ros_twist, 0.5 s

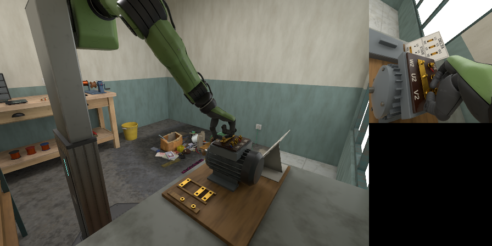R 264 -550 194, -9 -18 -98, 81 -59 3, 2, tips 17 34 106, 18 58 107, 7 44 67, -10 41 60. Base. Camera -271 -861 469, 68 66 -32, 70 -72 -1

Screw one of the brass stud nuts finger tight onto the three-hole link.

twist: {linear: {x: -0.001, y: 0.001, z: 0.000}, angular: {x: 0.04, y: -0.26, z: -0.86}}
gripper: {position: 0.000}
thumb: {thumb_x: 0.001, thumb_y: 0.005, thumb_z: -0.001}
index: {index_x: 0.001, index_y: -0.004, index_z: -0.001}
middle: {middle_x: 0.000, middle_y: 0.002, middle_z: -0.008}
ring: {ring_x: 0.000, ring_y: 0.003, ring_z: -0.004}
cmd_vel: {linear: {x: 0.000, y: 0.000}, angular: {z: 0.000}}
